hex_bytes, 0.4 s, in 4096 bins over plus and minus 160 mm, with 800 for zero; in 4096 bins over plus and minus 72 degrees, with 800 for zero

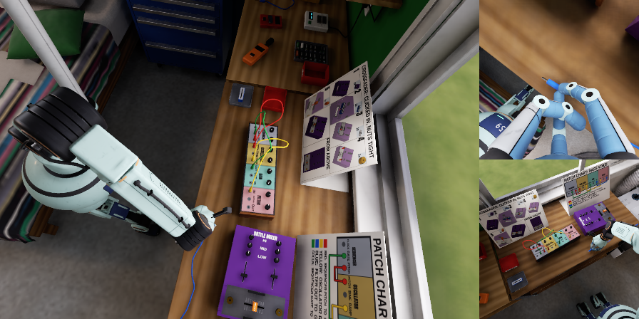R -69 854 175, 3 94 33, -12 33 -94, 13, tips 0 27 99, 7 3 146, -7 4 146. Base. Camera 1759, 6 90 42, 100 -6 0

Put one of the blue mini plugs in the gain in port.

821639798800800800F00800800800800800800800800800800800800
